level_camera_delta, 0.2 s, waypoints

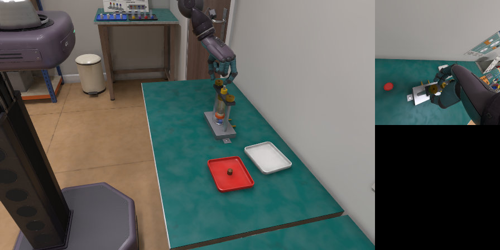R 121 323 706, -1 100 0, 87 0 -49, 32, tips 15 23 124, 24 71 125, 6 71 125, -10 40 66, -21 39 59. Base. Camera 485, 3 59 81, 100 -5 0

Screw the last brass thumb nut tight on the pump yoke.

R499499502500497499500t500500500m500500500r500501499l500500499 B500500500
